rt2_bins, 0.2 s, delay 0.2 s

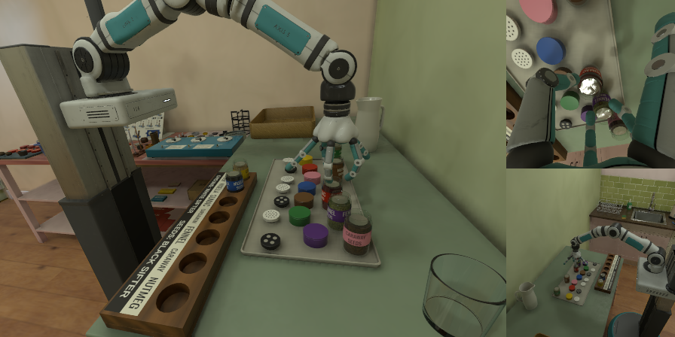R 737 -111 121, 0 0 -100, 29 -96 0, 65, tips 0 -40 147, 112 -37 129, 24 33 147, -24 33 147, -111 -36 131. Base. Camera 646 -690 390, -19 90 -40, 98 17 -9

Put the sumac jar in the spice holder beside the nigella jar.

0 129 129 118 128 128 128 160 128 131 128 128 128 128 127 126 128 130 125 128 129 128 129 128 128 128
